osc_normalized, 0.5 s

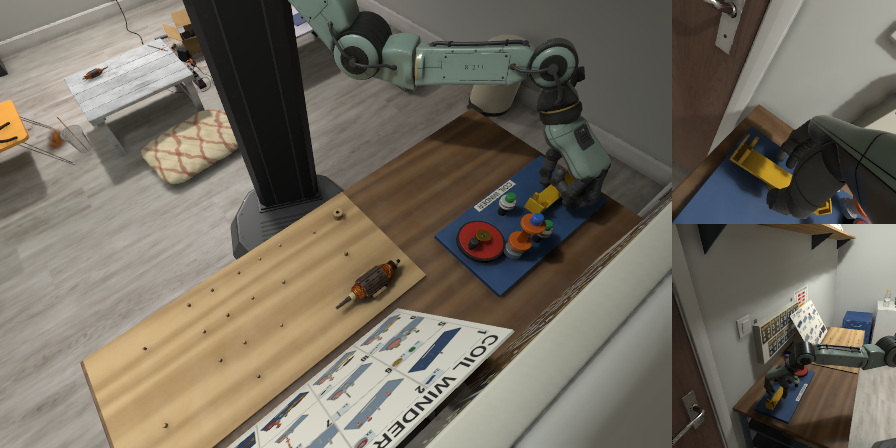R 543 570 53, 0 0 -100, 93 37 0, 43, tips 20 25 149, 31 87 151, 8 87 150, -13 48 79. Base. Camera 902 35 673, -54 9 -84, 23 97 -5

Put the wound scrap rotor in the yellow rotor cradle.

[0.001, -0.005, 0.091, 0.000, 0.000, 0.000, 0.25, 0.000, 0.000, 0.000, 0.000, 0.000, 0.000, 0.000, 0.000, 0.000, 0.000, 0.000, 0.000, 0.000, 0.000, 0.000]
